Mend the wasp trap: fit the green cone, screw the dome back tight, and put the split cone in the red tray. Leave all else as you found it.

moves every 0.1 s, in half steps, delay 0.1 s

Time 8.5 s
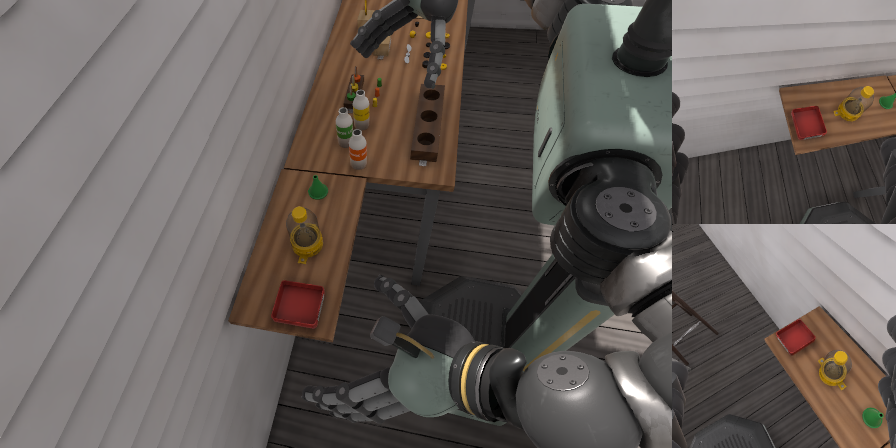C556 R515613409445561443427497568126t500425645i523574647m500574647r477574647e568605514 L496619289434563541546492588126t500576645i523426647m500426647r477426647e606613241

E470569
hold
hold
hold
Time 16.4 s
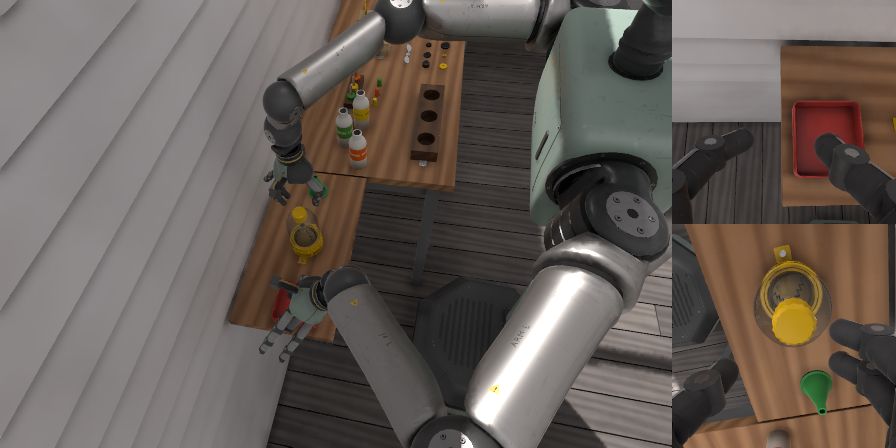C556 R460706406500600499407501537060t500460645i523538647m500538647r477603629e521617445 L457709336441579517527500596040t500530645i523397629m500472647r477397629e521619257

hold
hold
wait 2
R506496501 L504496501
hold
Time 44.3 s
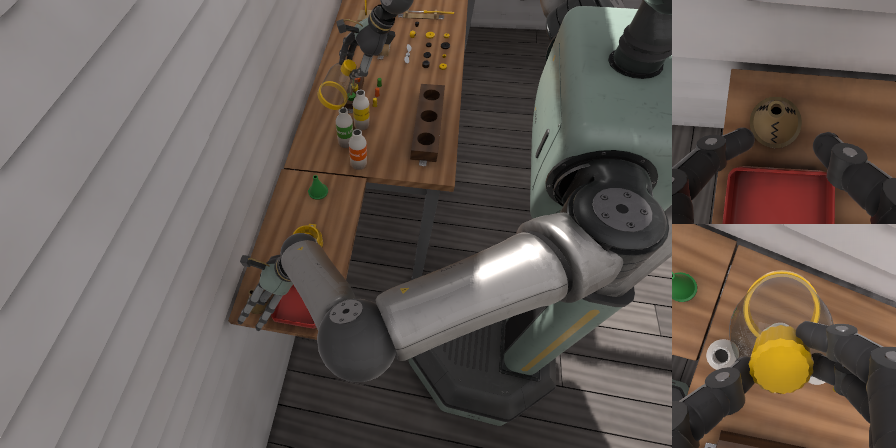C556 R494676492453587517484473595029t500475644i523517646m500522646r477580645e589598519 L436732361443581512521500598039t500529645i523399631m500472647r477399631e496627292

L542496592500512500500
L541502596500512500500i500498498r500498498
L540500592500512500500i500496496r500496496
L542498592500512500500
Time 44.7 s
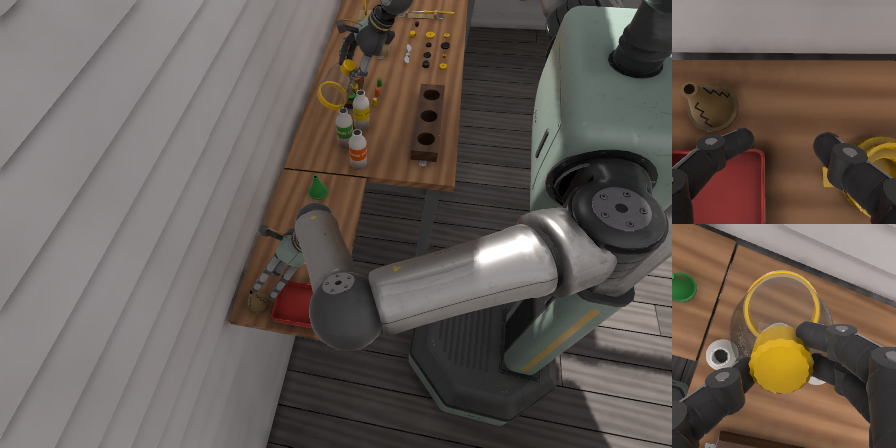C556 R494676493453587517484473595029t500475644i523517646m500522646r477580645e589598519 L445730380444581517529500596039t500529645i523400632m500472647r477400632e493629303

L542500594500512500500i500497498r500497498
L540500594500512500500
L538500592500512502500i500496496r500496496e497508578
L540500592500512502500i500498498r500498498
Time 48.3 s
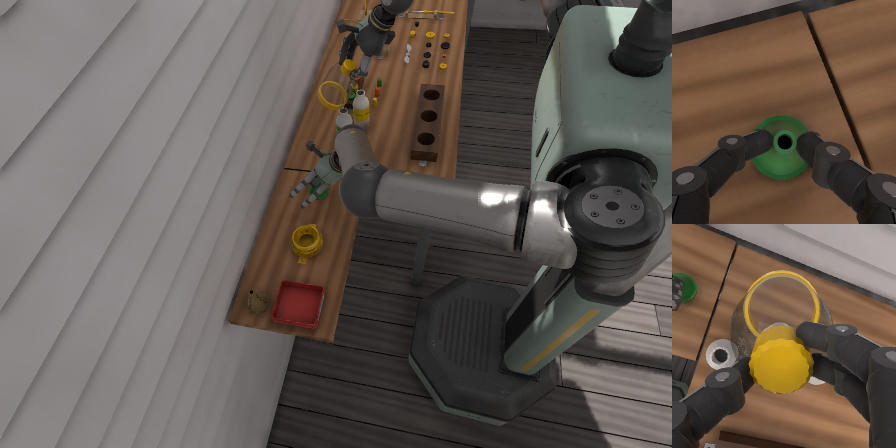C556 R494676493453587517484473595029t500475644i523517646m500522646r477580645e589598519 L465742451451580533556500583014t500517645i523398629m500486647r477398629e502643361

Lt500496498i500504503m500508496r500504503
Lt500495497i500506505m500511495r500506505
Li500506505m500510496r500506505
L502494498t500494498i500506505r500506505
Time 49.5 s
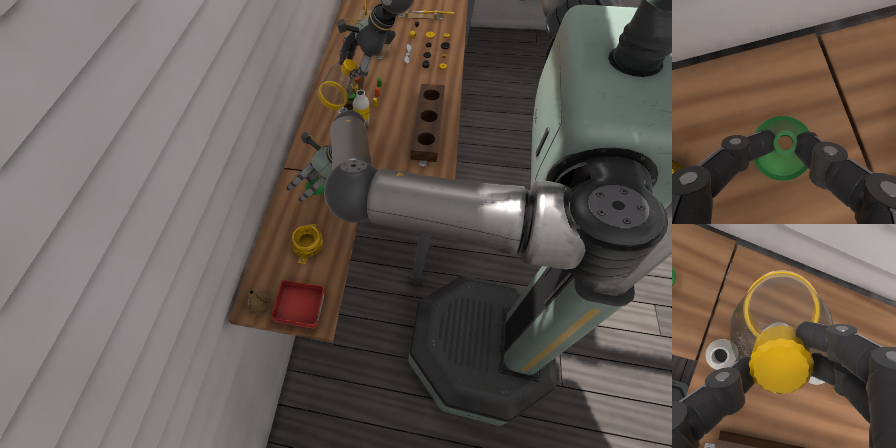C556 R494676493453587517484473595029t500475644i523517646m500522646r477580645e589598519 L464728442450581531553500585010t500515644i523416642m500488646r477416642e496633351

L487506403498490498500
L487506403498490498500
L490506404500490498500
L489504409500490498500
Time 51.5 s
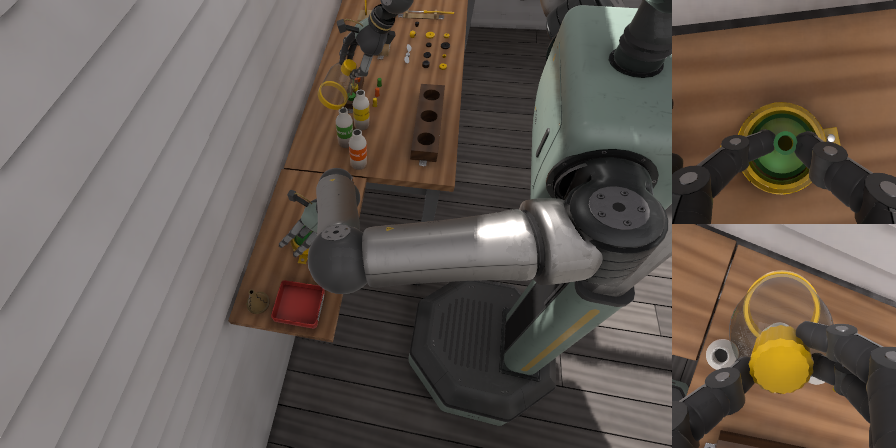C556 R494676493453587517484473595029t500475644i523517646m500522646r477580645e589598519 L458736404449583523541501591010t500515644i523423645m500488646r477423645e491634323

R502498498 Lt500497499m500505498
R501498494500498500500 Lt500501500m500501500
R493502475501494496500 Lm500499500
R483504452500488492500 Lt500501500
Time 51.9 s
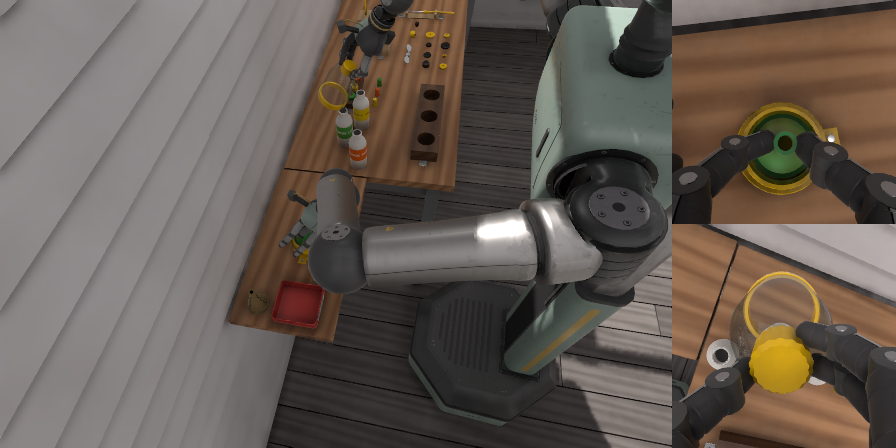C556 R494676492453587516483473595029t500475644i523517647m500522646r477580645e589598519 L458736404449583523541501591011t500516645i523423645m500487647r477423645e491634323

R470506428502482487500 Lt500501500m500499500
R463510411501478485500e410468454 Lt500502500i500498499m500498500r500498499
R461512406501478485500e406472445 Lt500506500i500497499m500494500r500497499
R463512405501476484500e409480442 L504494497t500509500i500486493m500491500r500486493
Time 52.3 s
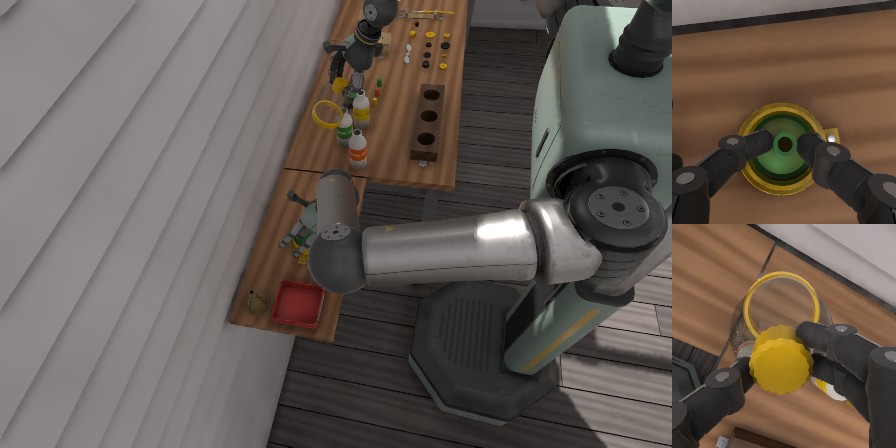C556 R487679476460591511468475591029t500475644i523517647m500522646r477580645e575592512 L458736404449583523541501591015t500518645i523422645m500485647r477422645e491634323

R463510405501476484500e410486436 L515476493t500511500i500483491m500488500r500483491
R461512406501476484500e411492430 L526460487t500509500i500484490r500484490
R461512404499476484500e414496423 L527450470500498502500i500489492m500494500r500489492
R461512404499474484500 L518448456500496502500
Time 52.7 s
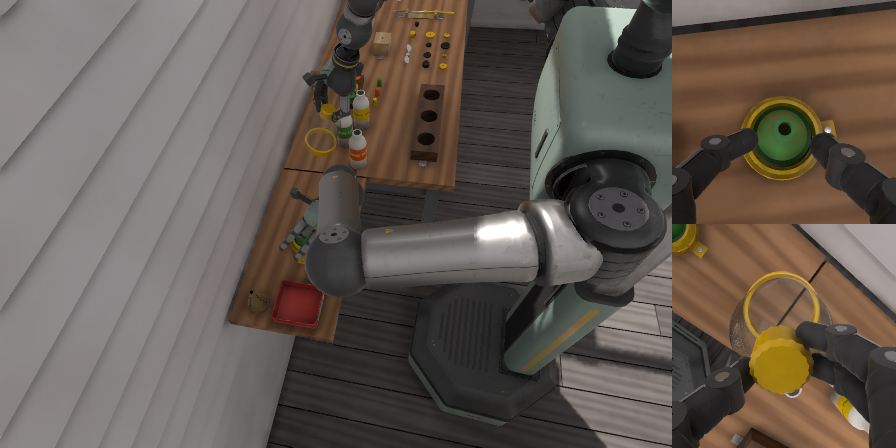C556 R478683455471596506449480584029t500475644i523517647m500522646r477580645e555589499 L461731402448583523541500591036t500528645i523404635m500474647r477404635e491631321

R460512406501476485500 L490470439500492500500t500501500i500492493r500492493
R460512406501476485500 L459496424500488500500
R460512406501476485500 L445512417500488500500
R459514404501476485500 L441514416500488500500
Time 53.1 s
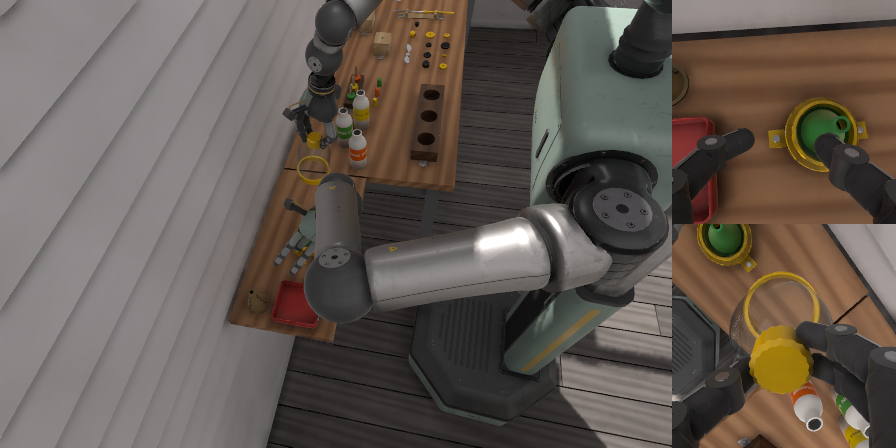C556 R470686434482598502432487573029t500475644i523517647m500522646r477580645e539589481 L456726388446582520535500594040t500530645i523400631m500472647r477400631e492627310

R461514406499476484500 L443514417500488502500
R462516408499476484500e455506360 L443512417500488502500
R465526415501478485500e469502351 L444514419500488502500
R470534426502480489500e478518366 L446512423500488502500
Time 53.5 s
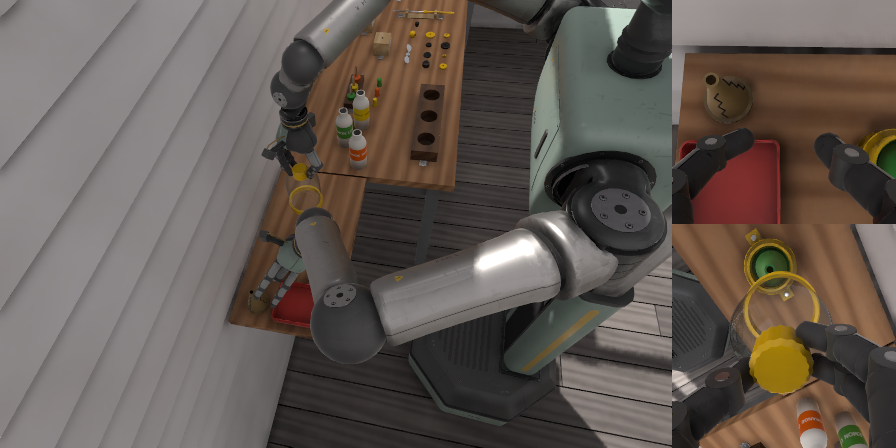C556 R461690414495600500420496560029t500475644i523517647m500522646r477580645e528592455 L443730370445582515527500596040t500530645i523399630m500472647r477399630e495627297

R483558452501486494500e479546412 L455510437500490500500
R492574481500494498500e482558459 L467506455500492500500
R500576502 L486502480
R503568506
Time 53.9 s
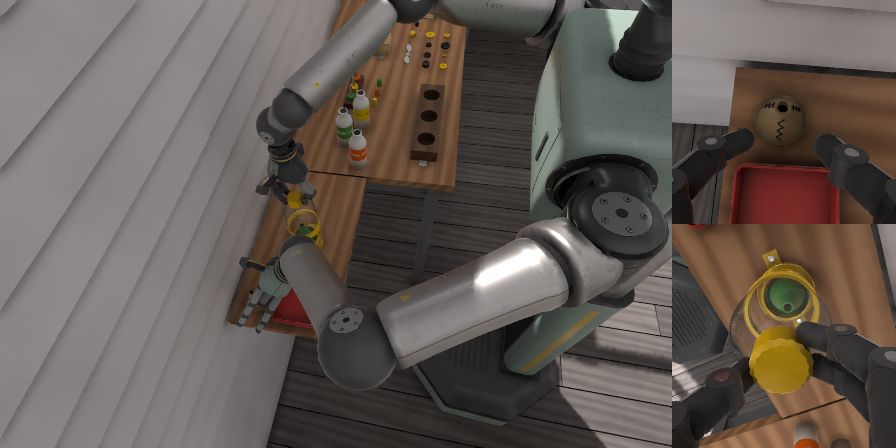C556 R457704404500600501415500552029t500475644i523517647m500522646r477580645e524599435 L434732357444582511520500598040t500530645i523398630m500472647r477398630e497628291

R505554503
R506540501
R504520501
hold
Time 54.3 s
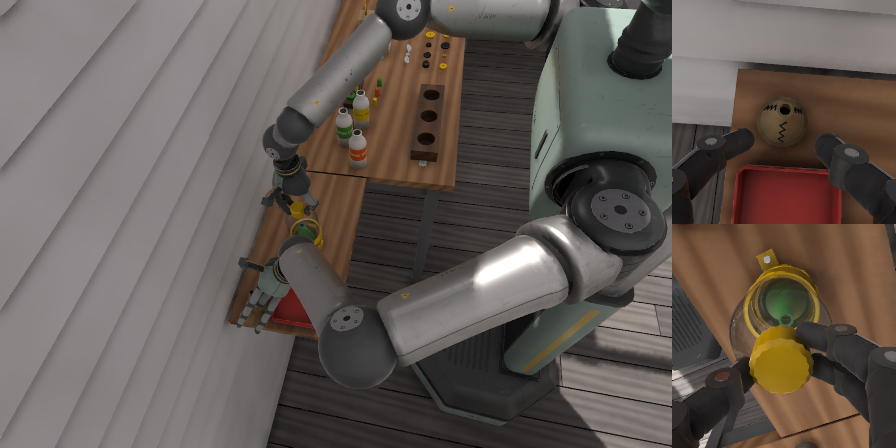C556 R457715405500600500415500553029t500475644i523517647m500522646r477580645e522607435 L434732357443582511520500598040t500530645i523398630m500472647r477398630e497628290

R502498502
hold
L502498502
hold
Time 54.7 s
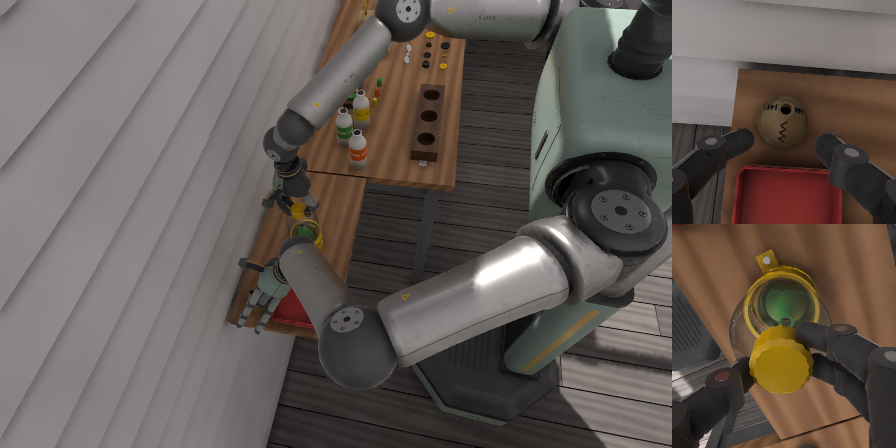C556 R457715405500600500415500553029t500475644i523517647m500522646r477580645e522608435 L434732357443582511520500598040t500530645i523398630m500472647r477398630e497628290

R505498503 L503498504
hold
R505496505 L503498504
R505496503
hold
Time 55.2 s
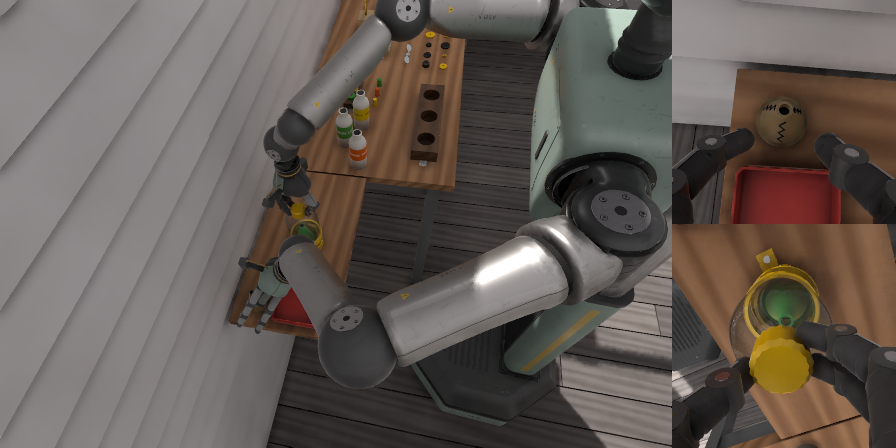C556 R457715405500600500415500553029t500475644i523517647m500522646r477580645e522607435 L434732358443582511520500598040t500530645i523398630m500472647r477398630e497628291

hold
R503498504498500502500
R503500504495500505500
R503502504497500505500
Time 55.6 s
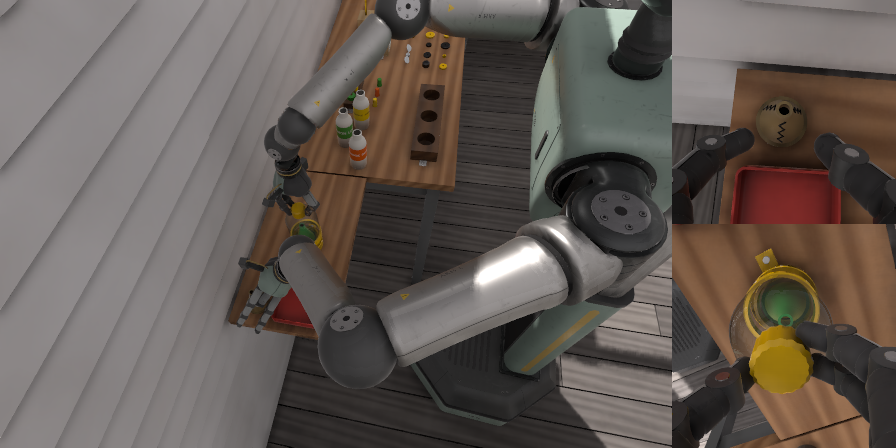C556 R457715405498600499415499553029t500475644i523517647m500522646r477580645e522607436 L434732358443582511520500598040t500530645i523398630m500472647r477398630e497628291

R505506503
R504508501
R504508501
R502508502
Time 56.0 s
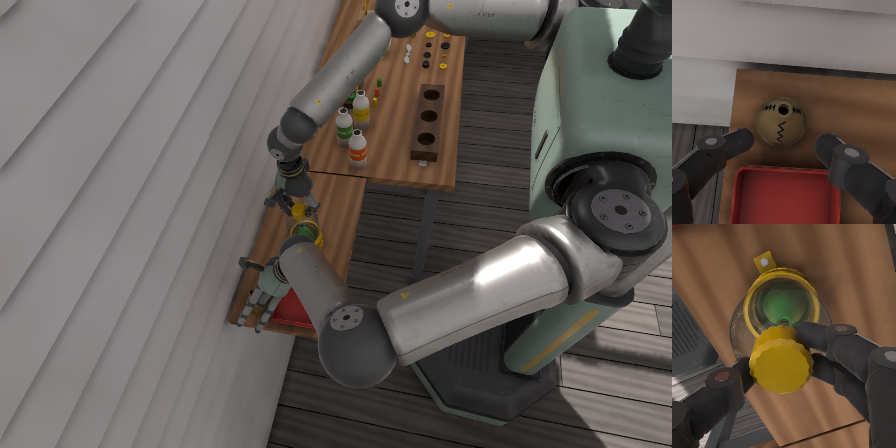C556 R457717405497600499415498553029t500475644i523517647m500522646r477580645e522608438 L434732358443582511520500598040t500530645i523398630m500472647r477398630e497628291

R502508502
R504504501
hold
hold
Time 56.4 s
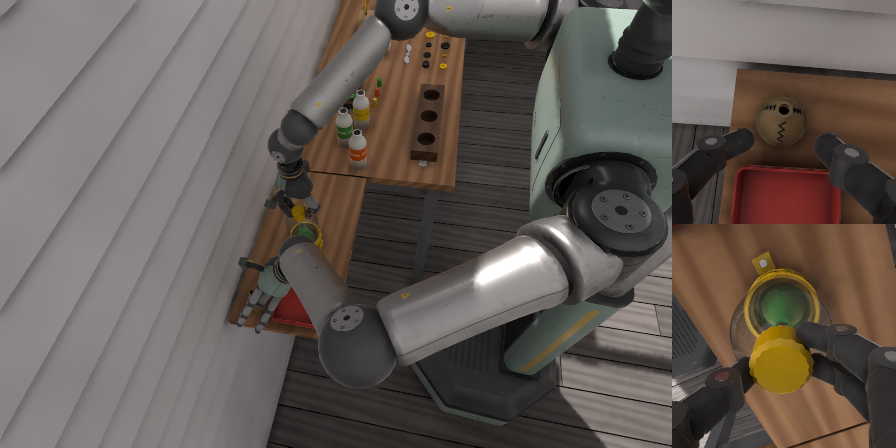C556 R457718405497600499415498553029t500475644i523517647m500522646r477580645e521609437 L434732358443582511520500598040t500530645i523398630m500472647r477398630e497628291

R505502503501500496500
R504502501503504493500
R504502501503520495500
R506502501501540496500
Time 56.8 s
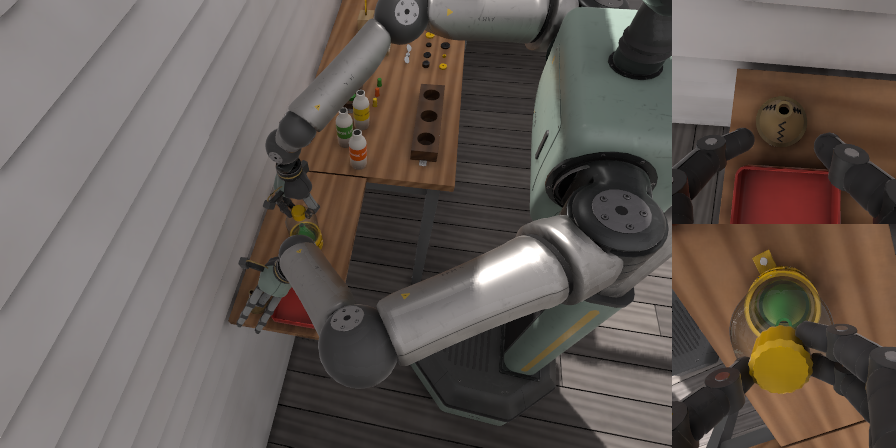C556 R457718405499600500417499555029t500474644i523517646m500522646r477580645e521609436 L434732358443582511520500598040t500530645i523398630m500472647r477398630e497628291

R508502500500572498500
R508504498500598498500
R508504498500610498500
R506502497500610498500
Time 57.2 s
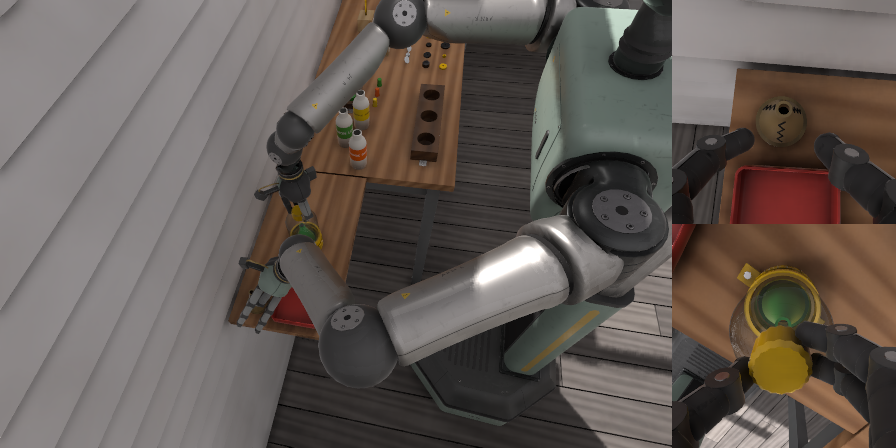C556 R458718405499600500460499592029t500474644i523517646m500521646r477580645e521613437 L434732358443582511520500598040t500530645i523398630m500472647r477398630e497628291

R504504497499612496500
R504504497499610496500
R502504498500612498500
R500504498500612498500
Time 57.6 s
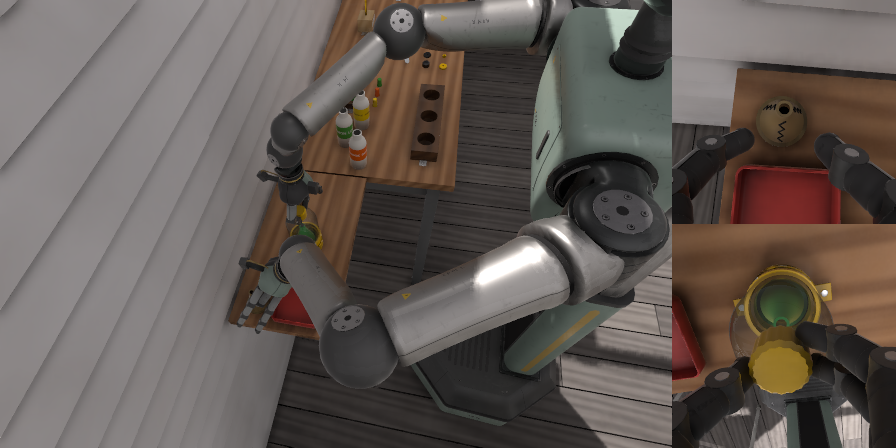C556 R458718403500600501539499592029t500474644i523517646m500522646r477580645e520619438 L434732358443582511520500598040t500530645i523398630m500472647r477398630e497628291

R500504500498612500500
R498504500498610500500
R498504502498612498500e503520483
R498504502498614498500e499508482
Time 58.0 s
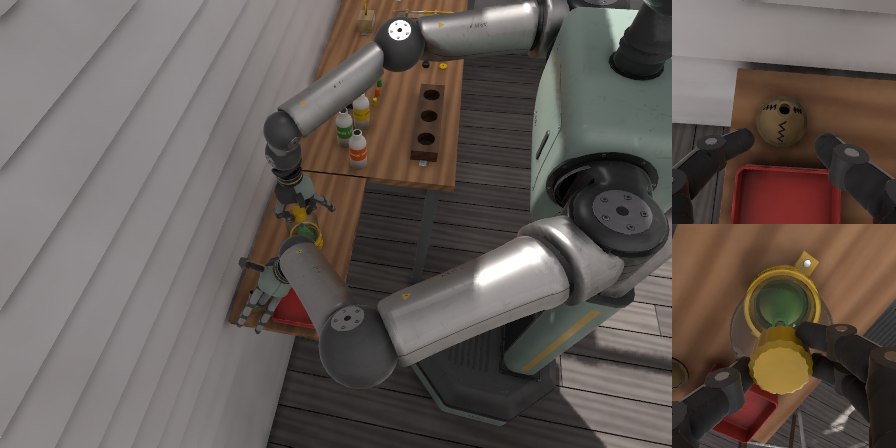C556 R458718402500600501594500534029t500474644i523517646m500522646r477580645e520625436 L434732358443582511520500598040t500530645i523398630m500472647r477398630e497628291

R499504504500612500500
R499504506500612500500e501510485
R500504508500612500500e502504487
R500504508500610500500e502506489
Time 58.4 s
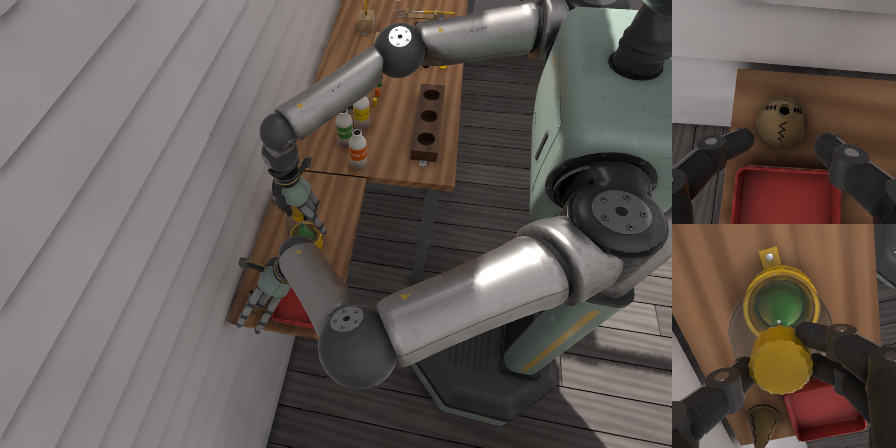C556 R456719402501600500589500454029t500474644i523516646m500522646r477580645e521626433 L434732358443582511520500598040t500530645i523398630m500472647r477398630e497628291

R502504510500612500500e500506492
R502504510500612500500e503508493
R504504509500612500500e503508495
R506504511500612502500e498510502
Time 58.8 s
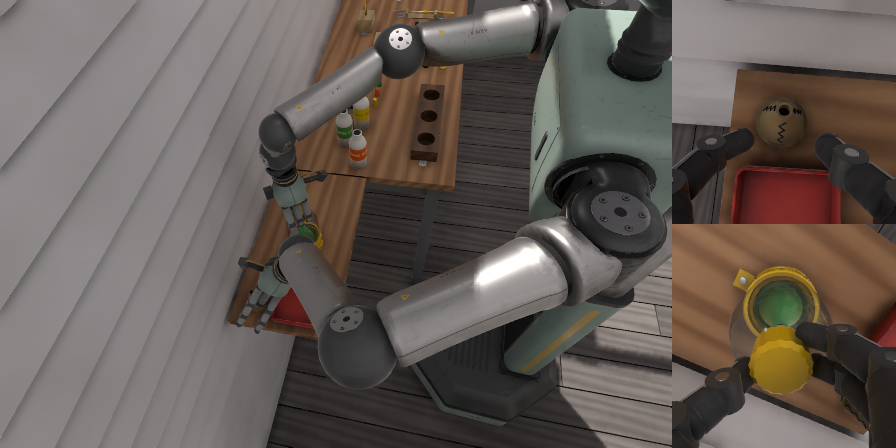C556 R455719403501600500527500404029t500474644i523517646m500522646r477580645e521626432 L434732358443582511520500598040t500530645i523398630m500472647r477398630e497628291

R508504511502612500500e502508500
R508504511500612500500e498508502
R510504508502612500500e502508502
R512504508502610500500e500504502
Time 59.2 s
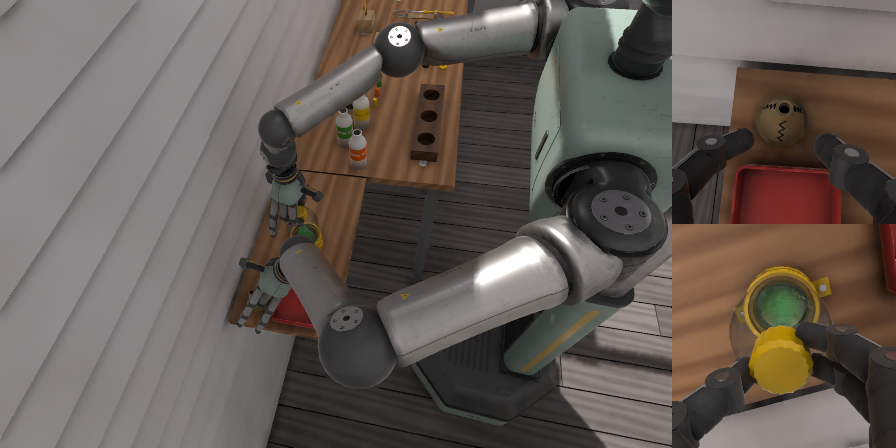C556 R455719404500600499447500415029t500475644i523517646m500522646r477580645e521626434 L434732358443582511520500598040t500530645i523398630m500472647r477398630e497628291

R512504508500610500500e499506506
R513504506500612498500e501504504
R513504504502610498500e502504498
R515504503502612498500e500508500
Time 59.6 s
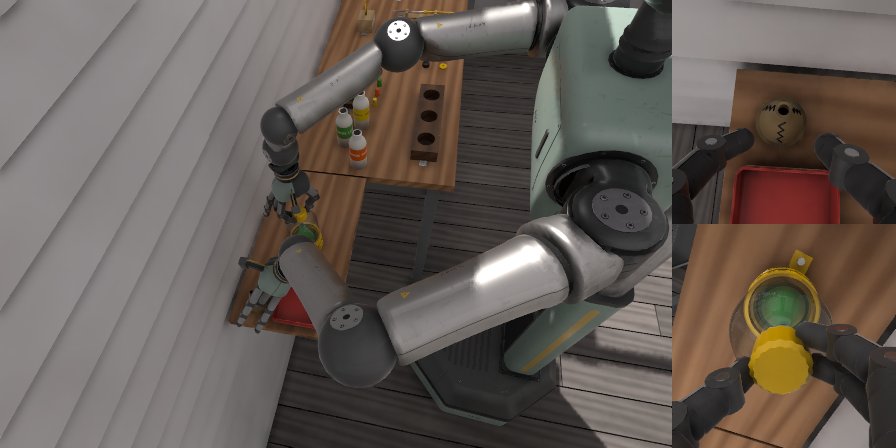C556 R456719405500600499402500479029t500475644i523517646m500522646r477580645e520626437 L434732358443582511520500598040t500530645i523398630m500472647r477398630e497628291

R515504501502614500500
R513504502502610498500
R512504500500590498500
R510504500500566498500
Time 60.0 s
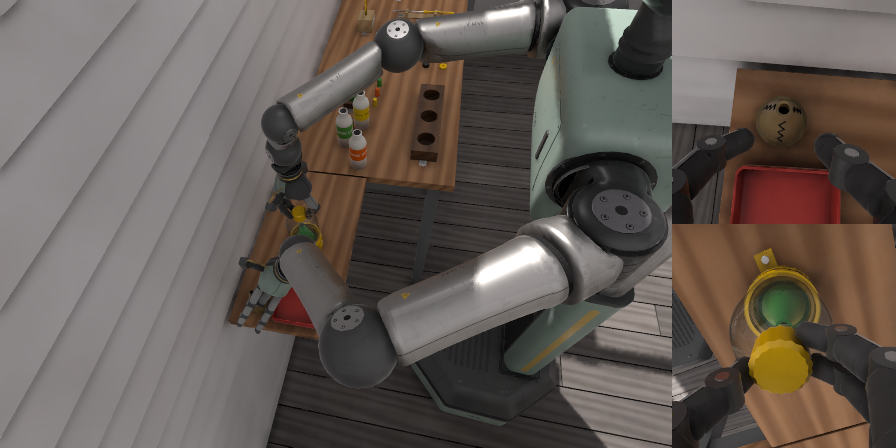C556 R457719405499600500417500556029t500474644i523517646m500522646r477580645e521628439 L434732358443582511520500598040t500530645i523398630m500472647r477398630e497628291

R508504500500536498500
hold
hold
R507500503t500519493i500486495m500484494 L493512503t500499500i500499499m500502500r500499499
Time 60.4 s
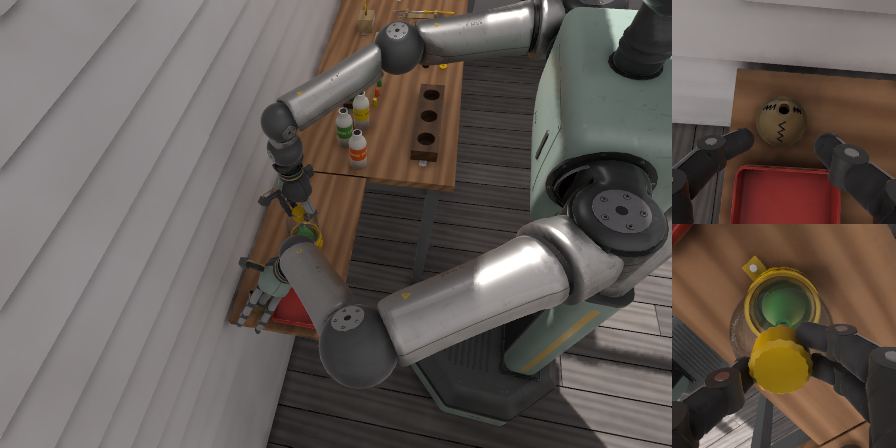C556 R458719405499600500432500573029t500474644i523517646m500522646r477580645e521630440 L434732358443582511520500598040t500530645i523398630m500472647r477398630e497628291

R504496501t500507498i500495498m500494498 L481526506t500495500m500505500
R504496501t500499500i500501500m500501500 L477536506
L477534506m500505500
R506496501500500500500t500499500i500501500 L481530506t500495500m500504500
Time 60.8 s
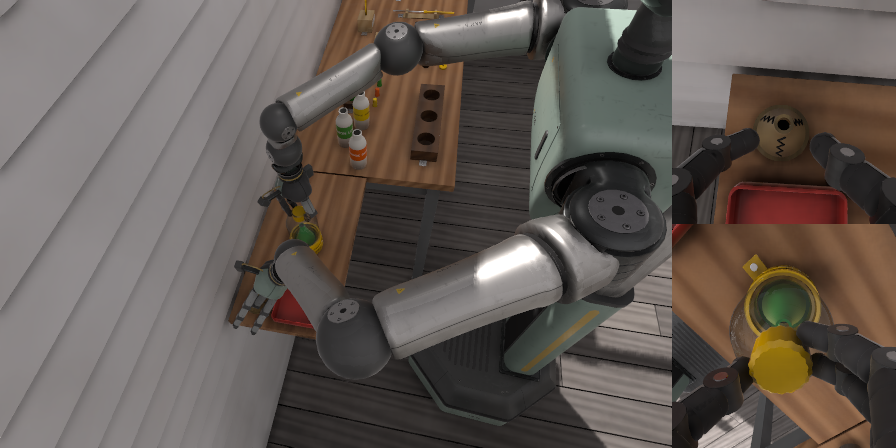C556 R458719405500600500432500573033t500473645i523518647m500523646r477580645e521630440 L430738359444582511520500598032t500526645i523399631m500476647r477399631e496631294

Ri500501500m500501500 L485522505t500497500i500499499m500505499r500499499
Rt500497500i500503500m500502500 L493512503t500499500i500498498m500501500r500498498
Rt500493500i500509500m500507500r500507496 Lm500502500
R505496503500494500500t500491500i500514499m500509500r500513492 Lt500499500i500497497m500499500r500497497
